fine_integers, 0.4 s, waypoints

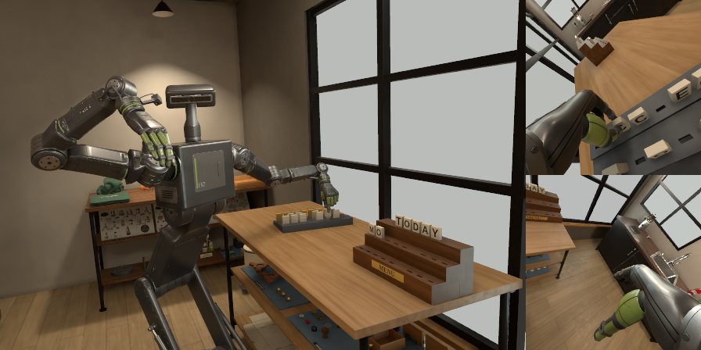R 302 -386 467, 0 0 -100, 100 0 0, 96, tips 15 -12 123, 21 106 124, 4 106 125, -13 107 122, -28 104 102. L 228 684 83, 5 -4 -100, -78 63 -6, 1, tips 15 -34 124, 16 -56 125, 6 -44 67, -10 -41 59, -21 -40 53. Base. Camera 1147 -1007 566, -61 78 -15, 79 61 -6
30206,-38568,46666,22200,22217,-1,9600,1495,-1205,12306,2111,10566,12424,395,10633,12532,-1254,10669,12162,-2815,10436,10223,22751,68358,8280,-13444,28057,-886,100,1522,-3423,12361,1612,-5599,12530,602,-4447,6698,-983,-4071,5855,-2122,-3963,5291,0,0,0

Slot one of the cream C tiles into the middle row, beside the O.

30162,-38606,46659,22208,22221,1,9600,1492,-1200,12307,2112,10562,12425,393,10631,12533,-1256,10666,12164,-2816,10434,10224,24061,67127,13670,-15346,27015,-848,39,1619,-4780,11902,1827,-4382,12107,604,-4451,6336,-983,-4192,5613,-2113,-4044,5155,6,-7,-1
